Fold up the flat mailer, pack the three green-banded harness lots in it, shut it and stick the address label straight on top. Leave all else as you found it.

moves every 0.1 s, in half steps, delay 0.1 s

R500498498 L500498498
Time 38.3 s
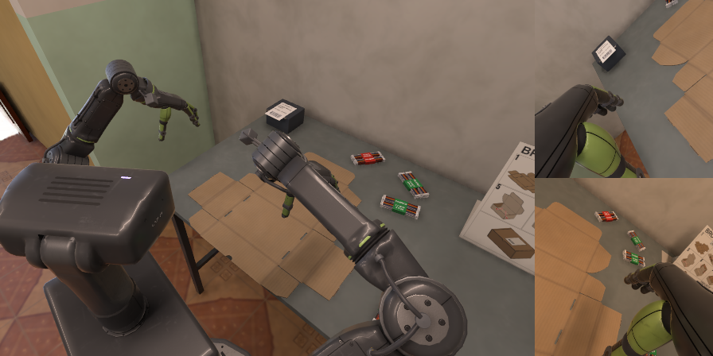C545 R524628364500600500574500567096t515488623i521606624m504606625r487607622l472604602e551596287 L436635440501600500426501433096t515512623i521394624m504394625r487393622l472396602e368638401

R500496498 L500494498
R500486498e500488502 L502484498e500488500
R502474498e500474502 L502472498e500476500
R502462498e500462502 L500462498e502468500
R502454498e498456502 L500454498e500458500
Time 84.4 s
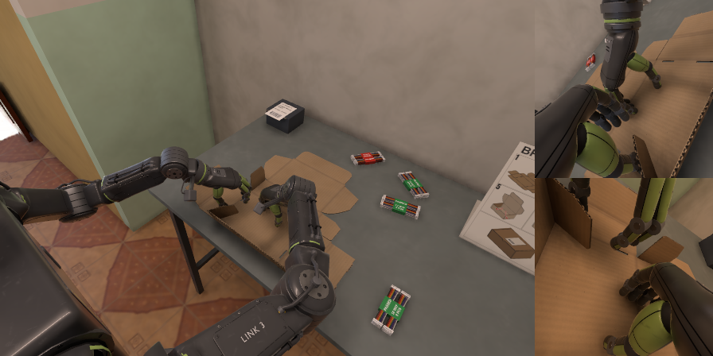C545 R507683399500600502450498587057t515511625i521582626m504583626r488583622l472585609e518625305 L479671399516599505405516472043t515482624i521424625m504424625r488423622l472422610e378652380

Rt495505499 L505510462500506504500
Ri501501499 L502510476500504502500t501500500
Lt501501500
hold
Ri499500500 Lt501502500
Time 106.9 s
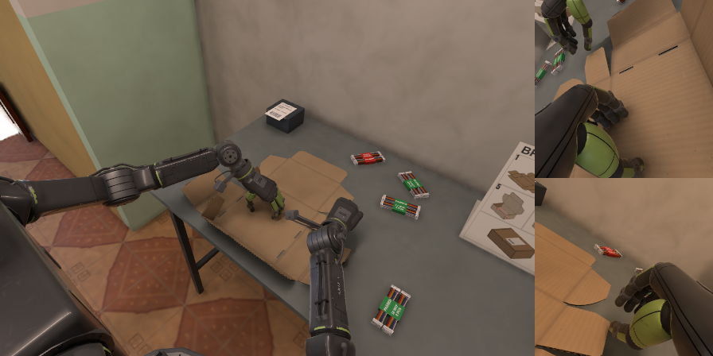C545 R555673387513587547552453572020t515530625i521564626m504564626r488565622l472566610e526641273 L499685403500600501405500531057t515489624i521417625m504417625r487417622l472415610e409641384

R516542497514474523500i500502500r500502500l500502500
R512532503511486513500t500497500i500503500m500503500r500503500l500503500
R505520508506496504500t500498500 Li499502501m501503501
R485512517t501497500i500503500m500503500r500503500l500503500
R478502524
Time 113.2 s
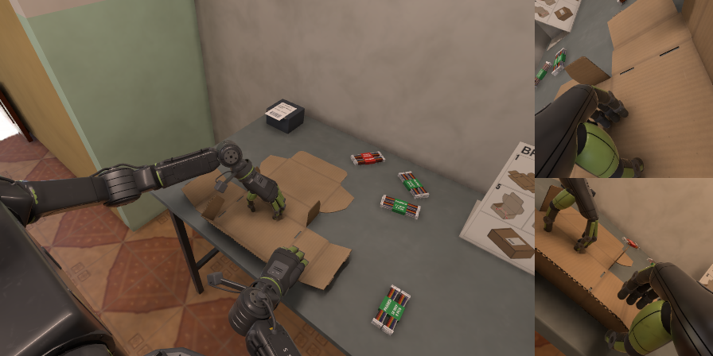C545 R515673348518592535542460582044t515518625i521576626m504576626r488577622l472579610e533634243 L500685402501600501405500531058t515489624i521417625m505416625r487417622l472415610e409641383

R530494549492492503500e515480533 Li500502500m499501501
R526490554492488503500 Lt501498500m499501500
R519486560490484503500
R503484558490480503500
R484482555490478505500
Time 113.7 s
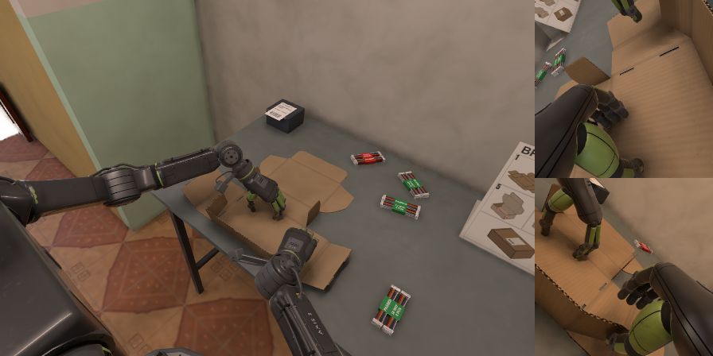C545 R521670361511595529532469590046t514515625i521576626m504576626r488577622l472579610e536628255 L500685402501600501405500531057t514490624i521418625m504417625r487417622l472415610e409640383

R468484550488476503500 Lt502497501m500501500
R460488547488474503500t501503499
R455494541488474503500 Lt502496501
R451500530488476503500e500480550
R450504520488480501500t502503500
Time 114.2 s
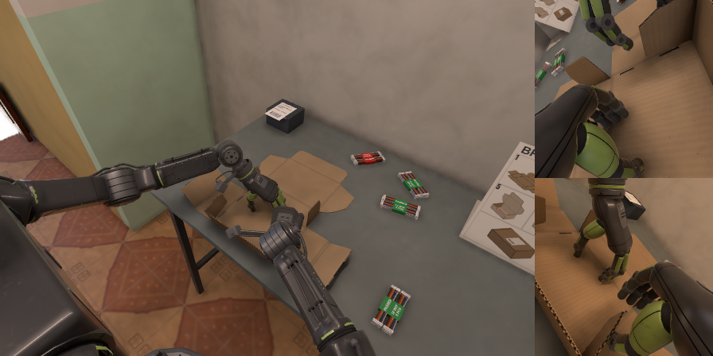C545 R510668372502598520511480597044t514517624i521576626m504576626r488577622l472579610e537623269 L500685402500600501405500531057t515489624i521418625m504417625r487417622l472415610e409640383

R451506514492482501500 Lm499502500
R455510507494486502500
R460512499494490500500 Lt502496500
R468512498t502500500 Li499502500m500501500
R484508499498498500500t502499500
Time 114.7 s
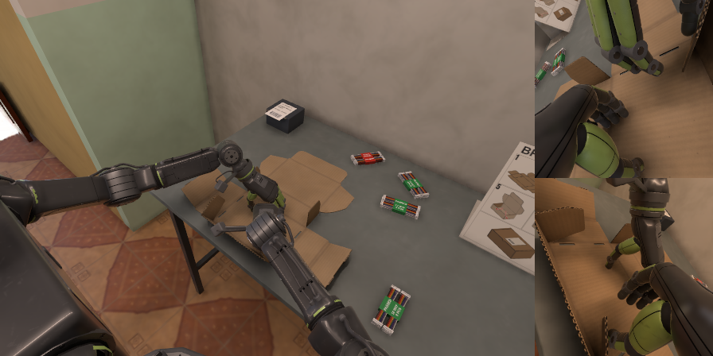C545 R499670373501599514500486599042t515519624i521576626m504576626r488577622l472579610e536623275 L500685402501600501405500531057t515489624i521417625m503418625r487417622l472415610e409640383

hold
hold
Rt501498501
Lm501500501
Rt500498501
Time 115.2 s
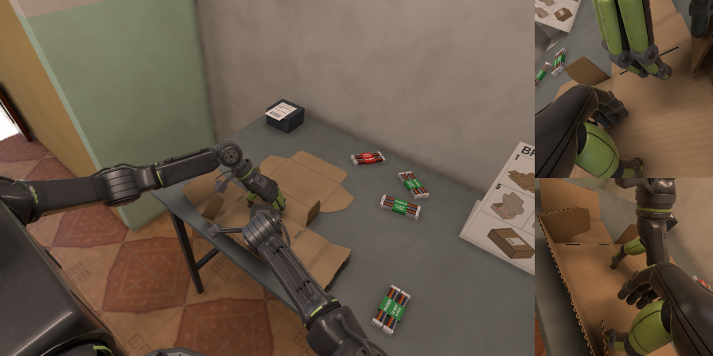C545 R498671372500599514499486599043t516518625i521576626m504576626r488577622l472579610e536624275 L500685402501600501405500531057t515489624i521417625m503418625r487417622l472415610e409640383

Rt500498500
R500500502 Lt502495501m501500500
hold
Rt499498500
hold
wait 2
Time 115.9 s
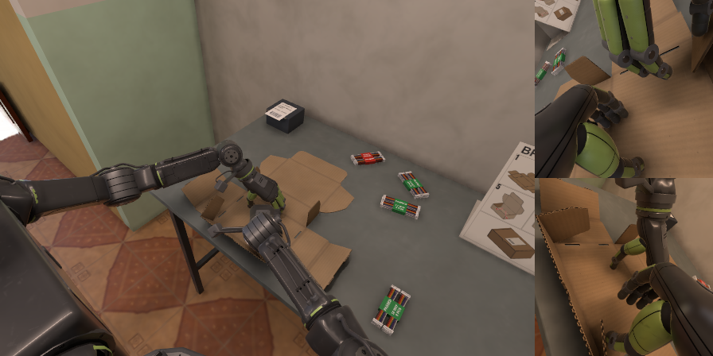C545 R498671372500599514499486599044t515517625i521576626m504576626r488577622l472579610e536624275 L500685403500600501405500531056t515489625i521418625m505418625r487417622l472415610e409640383

hold
R498500502
R496498502 Lm499500501
Li500502500
Lt501496500m499500500
Rt501500500
R502500502
R516490505506506500500
R534476507514514499500
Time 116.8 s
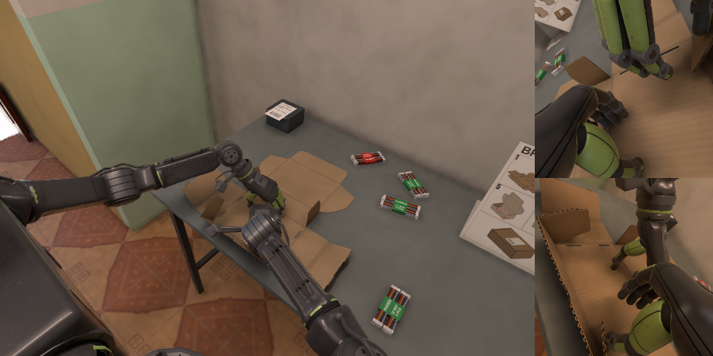C545 R499670373501599516501484599045t515517625i521576626m504576626r488577622l472579610e536624275 L500685403501600501405500531056t515489624i521418625m504418625r487417622l472415610e409640383

R533462495516520499500
R524452480514522499500
R514444477510520499500t501500500
R513436483506514498500t500501500l500499500
R529434510496486496500e520442500 Lt502496501
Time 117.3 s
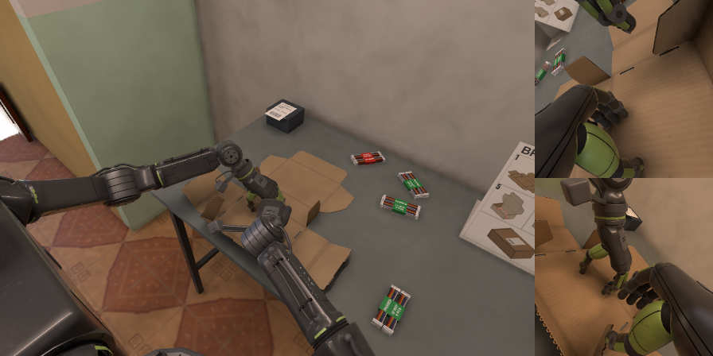C545 R505656369505596526517473595044t515517625i521576626m504576626r488577622l472579610e538623267 L499685403501600501405500531056t515489624i521418625m504418625r487417622l472415610e409640383

R549434542487456491500i500499500m500499500r500499500e523416518
R558454557485444489500t500501500e513418533
R554482554487444489500e503442538 Li501501500m501500501
R556496553489446489500t500501500 L490528499
R554500552491446487500 L488508499
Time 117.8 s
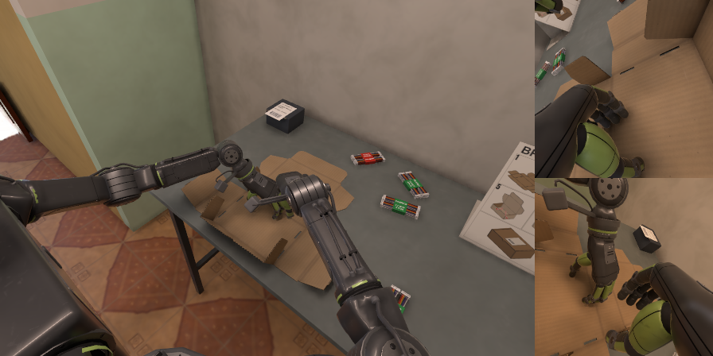C545 R519647380505598517471485595042t515518625i521575626m504576626r488576622l472578610e540606277 L500685403500600501405500531056t516488625i521418625m504418625r487417622l472415610e409640384

R550500552493446485500t500501500m500499500r500499500l500499500 L488488497
R546502548493446485500 L492478497m500501500
R543504541495448486500t500501500i500499500 L494470496t499502500i500499500
R536524533499456488500 L487478485t498503499
R528546524501468490500 L480490472t498503499
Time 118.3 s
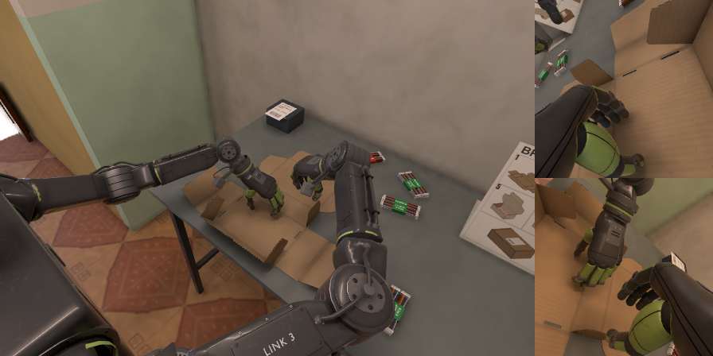C545 R532650393510598515431496572041t515519625i521574626m504575625r488575622l472577610e530606298 L498681402501600500405500531054t516487625i522418625m504417626r487417622l472415610e406641385

R525560520499474490500 L476498468
R519548516501480492500 L475502464t500501500e468514500
R508524507500488494500 L467504457
L471506460
L484510475
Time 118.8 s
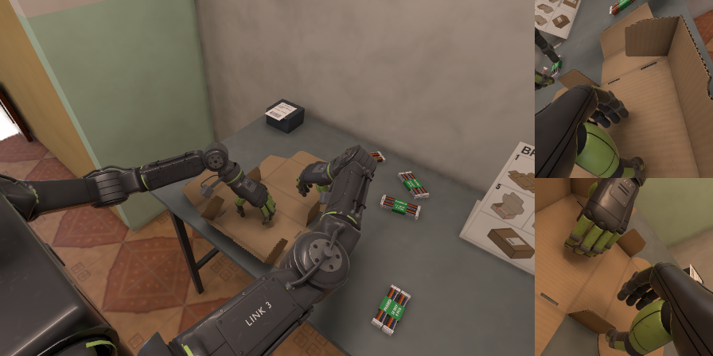C545 R536660397512598517420500560040t515519625i521574626m504575625r488575622l472577610e521608309 L491681393501600501405500531056t515488624i522418625m504417626r487417622l472415610e398644385

R500498494 L497516492
L500522500
L500526500
L498530498
L496536498t499499500
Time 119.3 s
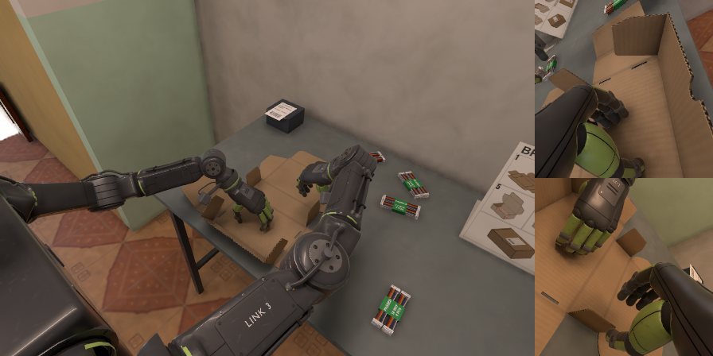C545 R536659397513598517421500561040t515519625i521574626m504575625r488575622l472577610e521608309 L491685391501600501405501531058t516491624i522418625m504418625r487417622l472415610e397647383

L494538500
Lt499497500i499500500m500499500
hold
Lt499495501m500498500
R500510502504500496500t500503500i500498500m500499500r500498500l501497500 L492536499
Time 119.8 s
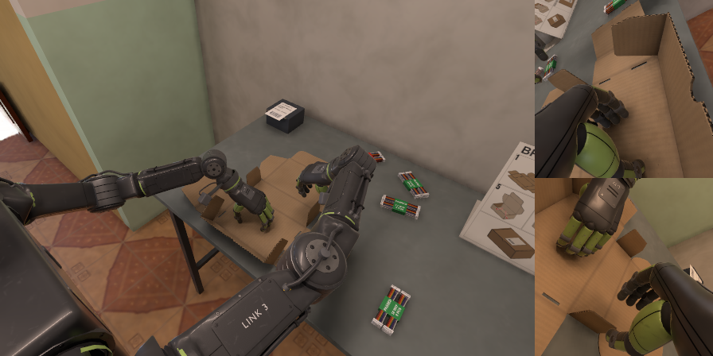C545 R536659396513598517421500561040t515519625i521574626m504575625r488575622l472577610e521608310 L491685391501600501405500531058t516492624i521418625m504419625r487417622l472415610e397647383

R498532500513502491500t500508498i500495499m500497499 L492534499i499499501
R496548496519502487500t500502500i500498500m500499500r500496500l500496500 L494532500t498494501m500498501
R496546496519500487500t500506499i500496499m500497499
R498538498515498489500t500502501i500497500m500496500r500495500l500496500e516524471 Lt498493500m500500501
R498534500511500493500 Li499498500
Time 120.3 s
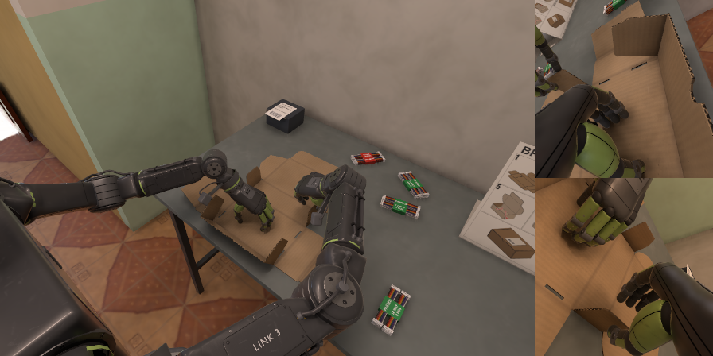C545 R536669396523593530421500561029t515526624i521569625m504571625r488570622l472572610e527617299 L491685391500600501405500531058t515491625i521419626m504417625r487417622l472415610e397647383

R498526500506500494500t500498500i500501500m500501500 Lt498492500
R500514500t500505499i500498500m500499500 Lt498491500i499497500m500501500
Rt500501500i500499500m500498500
Rt500505499m500499500
Rt500501500i500498500m500498500r500496500l500496500 Lt498490500
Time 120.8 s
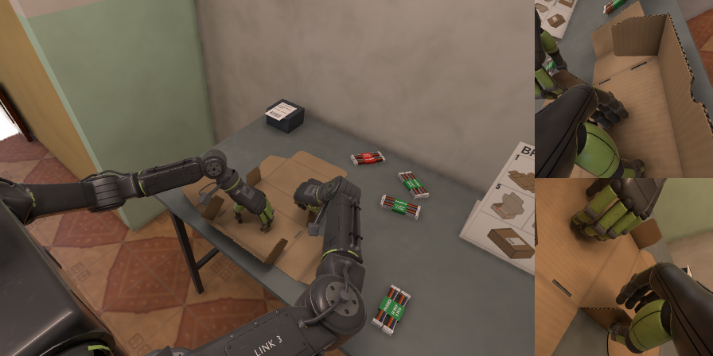C545 R536672396525591532421500561025t515528624i521567625m504568625r488568622l473570610e527619297 L491685391500600501405500531059t515491624i521418626m504417625r487417622l472415610e397647383

Rt500503500i500496500m500496500r500495500l500495500 Li500497500
Rr500494500l500495500 Lt498489500
Ri500496500m500496500r500494500l500494500 Lm500502500
Rt500502500i500496500m500496500r500494500l500494500
Rt500503500i500496500m500496500r500494500l500494500 Lt498488500
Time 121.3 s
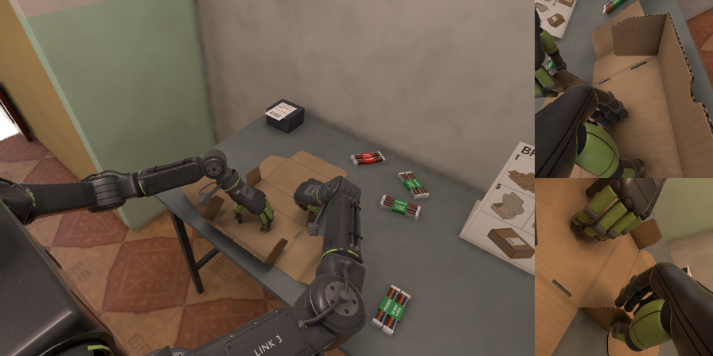C545 R536672396525591532421500561017t515531624i521562625m504563625r488559622l472562610e527619297 L491685391500600501405500531058t515491625i521418625m504416625r487417622l472415610e397646383

Ri500496500m500496500r500494500l500494500 Lm500503500
Rt499503500i500496500m500496500r500494500l500494500 Lt498488499
Rt499503500i500496500m500496500r500495500l500495499
Rt500504500i500496500m500496500 Lt498488499i501498500
Rt500504500i500496500m500496500 Lt498487499
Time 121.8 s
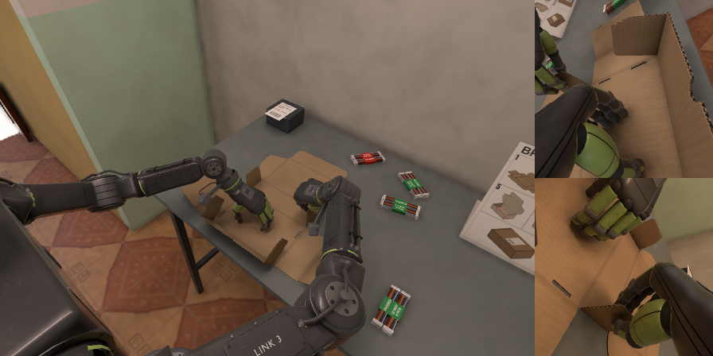C545 R536672396525591532421500561006t515535624i521556625m504557625r488551622l472553609e527619297 L491685391500600501405500531058t515490624i521417625m504417625r487417622l472415610e397647383

Rt500499500i500495500m500496500
Rm500496500 Lt497487499i500499500
Rt500503499i500499499m499500500r500498499l500498500 Lm499503500
Rt501511497i499497498m500500499r500498499
Rt502517495i499495497m500499498r500497499 Lt497486499
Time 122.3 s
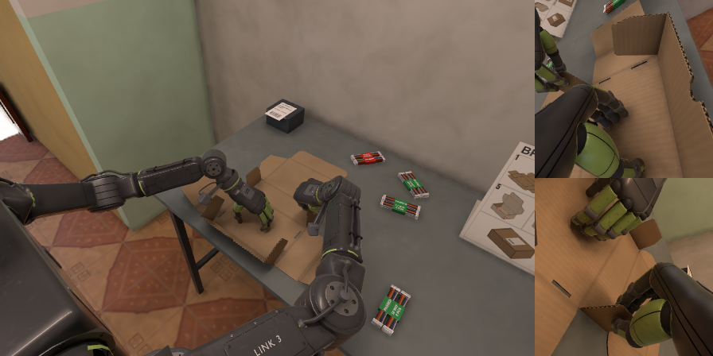C545 R536672396525591532421500561002t515535624i521551625m504553625r487551622l472552609e527618297 L491685391500600501405500530058t515490624i521417625m504418625r487417622l472415610e397647383

Rt502518494i499493497m500497498
Rm500498499r501496498 Li501500500
Rr501494497
hold
Rr501495498 Lt497485499
R496498498502500500500 Li500501501m501501501
R487492491506496496500
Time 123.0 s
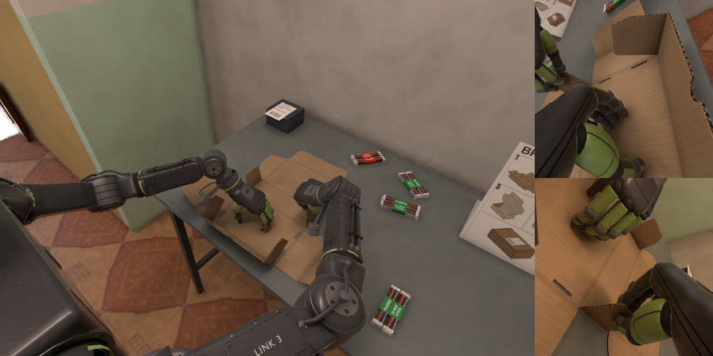C545 R536672396525591533421500561000t515538624i521551624m504552624r487552622l472551609e528619297 L491685391500600501405500530057t516490624i521417625m504418625r487417622l472415610e397647383

R479490482506494496500t502515494 Lt496485499
R476492478504496498500 Lt496485499
R476494476 Li499500500m500500501
R474498474
R476500474 Lm500499500
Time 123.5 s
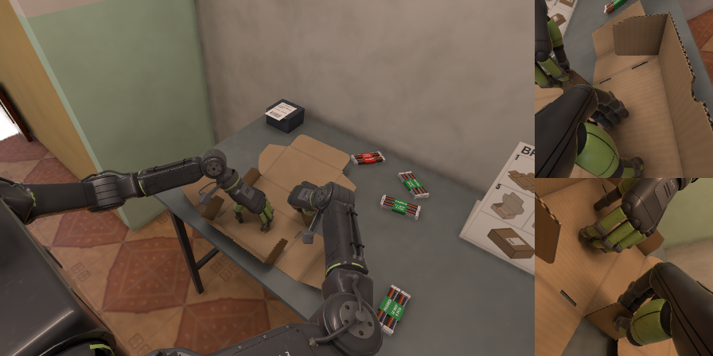C545 R531670392527589537419500559000t513538624i521551625m504552624r487551622l472551609e532619290 L491685391501600501405500530055t515488624i522418626m504419626r487417622l472415610e397647383

R478502472498500502500t504515495
R478506472494500504500i500492497 Li499500499m500498500
R478510474491500507500t505515495
R480516476489500507500
R482520477489500509500 Li500501500
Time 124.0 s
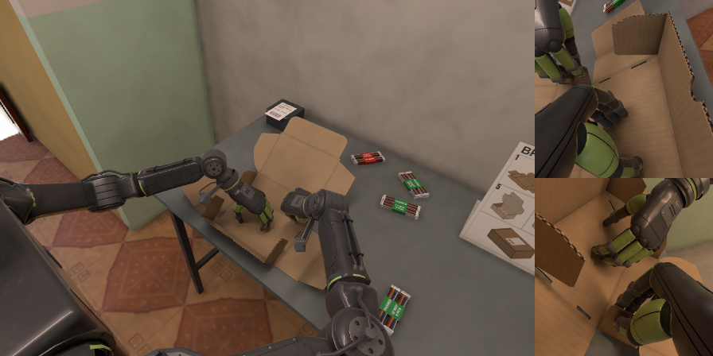C545 R526671386525591534419500559000t513538624i521552625m504552624r487550622l472551609e534619284 L491685391500600501405500530055t514487624i521417625m504418625r487417622l472415610e397646383

R484524479487500509500 L494532498498500498500t498488499
R485528481487500509500e498504504
R485532485487498509500t505514495i499490496r500498499e496504506 Lt498489499m501498501
R489534487489498507500 L496532498
R493532491492500505500 Li500502501
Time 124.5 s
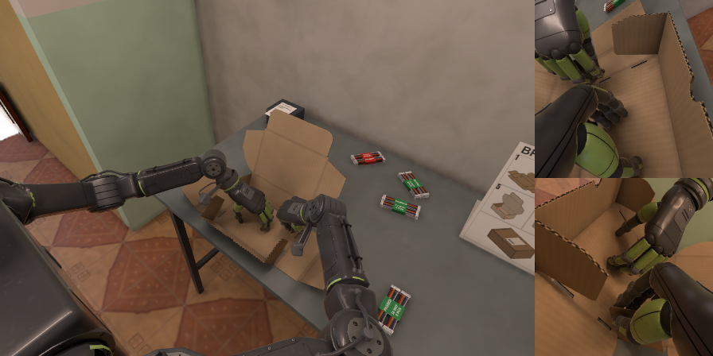C545 R522678381518595525419500558000t515539624i522553625m504552623r487548621l472551609e534621284 L491685391500600501405500530055t514487624i521417625m504418625r487417622l472415610e397647383

R496522494494500504500i498489495 L496532498t498490500
hold
Lt499491500m500499501
R500506500
R498508502498504502500t504523490i499483492m500497499
R496514504498510502500t506536480i499476487m501493496r501497499 Lt499492500
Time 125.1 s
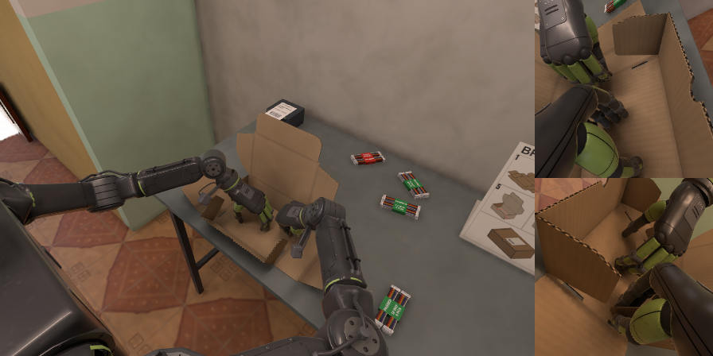C545 R522680381516596523420500560000t516539623i522553625m504551623r487548621l472551609e533622285 L491685391501600501405500530054t514487624i521418626m505418626r487417622l472415610e397647383

R494522506496512502500t506538477i497475486m501492496 Li501502500
R494526504496510502500t504539477i495474486r501496499l500499500
R498524502t504537478i497473485 Lm499499500
R502518500498502500500i497472484 Lt500493499
Lm499499500
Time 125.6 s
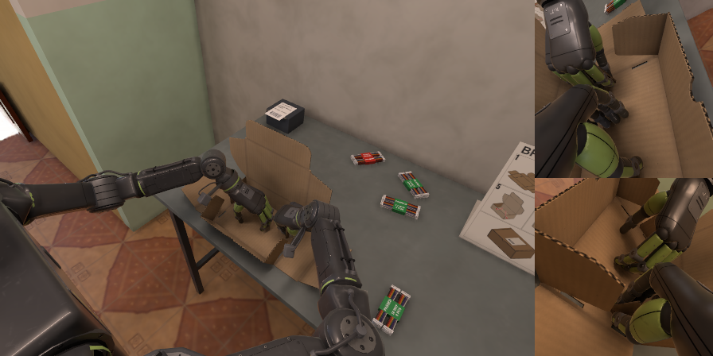C545 R520682381517596521424499565000t517541623i521554626m505550623r488547621l472550609e532622285 L491685391501600501405500530054t514487624i521418626m504418625r487417622l472415610e397647383

Li500501499
Lt500493500
L496526500t501494501
R502518500 L496514500
R502522500 L496498500i500499501
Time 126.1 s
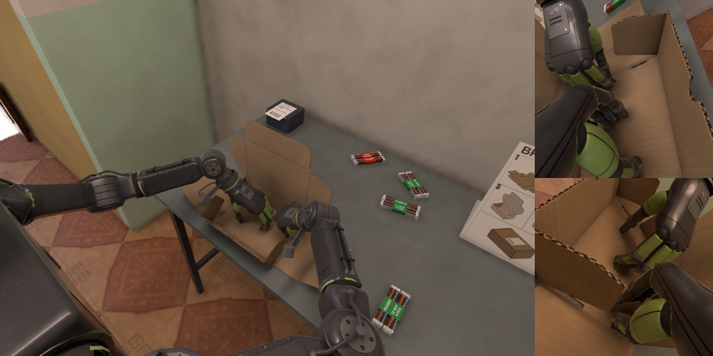C545 R520682382517596521424499565000t517541623i521553625m505550623r488547621l472550609e532623285 L490685391500600501405500530054t514487624i521419625m504417625r487417622l472415610e397647383

R504524498 L498480500
R504526496t504539476i498477488 L500462500t501500500
L500450500t501505500m501501500
L500446500t500506500
L498442502
